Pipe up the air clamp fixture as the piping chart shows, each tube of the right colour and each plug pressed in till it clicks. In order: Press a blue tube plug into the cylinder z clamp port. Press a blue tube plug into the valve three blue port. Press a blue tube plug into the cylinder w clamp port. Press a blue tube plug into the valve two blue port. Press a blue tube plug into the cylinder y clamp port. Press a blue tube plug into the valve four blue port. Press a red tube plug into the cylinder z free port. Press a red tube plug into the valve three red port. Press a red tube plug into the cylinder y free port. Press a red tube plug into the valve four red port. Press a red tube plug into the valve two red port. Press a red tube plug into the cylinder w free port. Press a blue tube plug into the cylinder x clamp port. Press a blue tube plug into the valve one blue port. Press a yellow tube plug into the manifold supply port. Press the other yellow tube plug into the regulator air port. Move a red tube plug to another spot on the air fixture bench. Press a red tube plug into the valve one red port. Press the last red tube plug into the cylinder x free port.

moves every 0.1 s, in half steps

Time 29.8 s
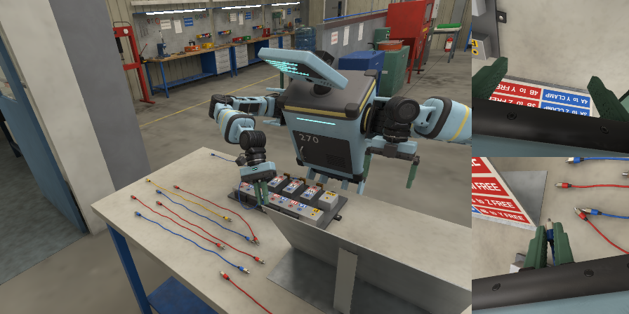C527 R509637432509580441410532530011e473585535 L602623429487598485577500436110e681595434

R504454546524524480500
R502456546524522482500
R502458548526522482500
R502458550526522482500e503466516
R502460550524522482500
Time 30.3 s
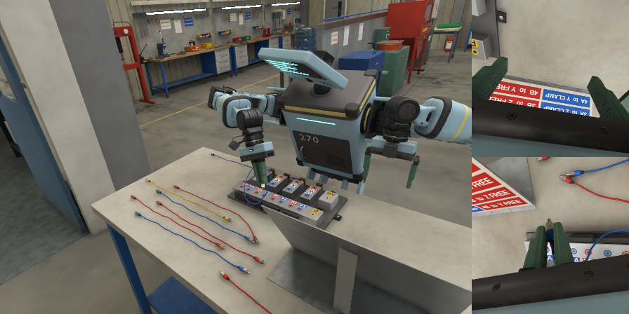C527 R510625446513590459425536556011e473576539 L602623429487598485577500436110e681595434

R501460552524524482500
R501462552524524482500
R501462552524522482500
R501464556524522482500
R501468558526522480500
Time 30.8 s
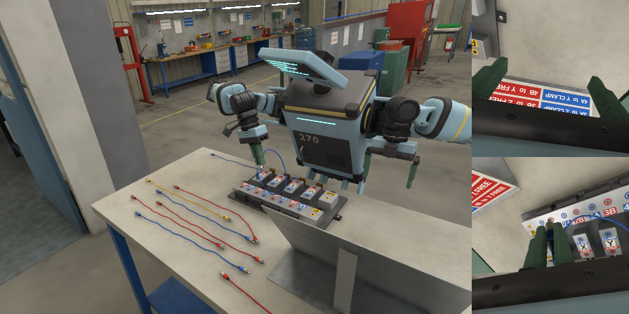C527 R510615461522595476446532578011e472571545 L602623429487598485577500436110e681595434

R501476560526522480500
R501496556524522482500
R502520550524524482500
R501546532526522482500
R499562514526522482500
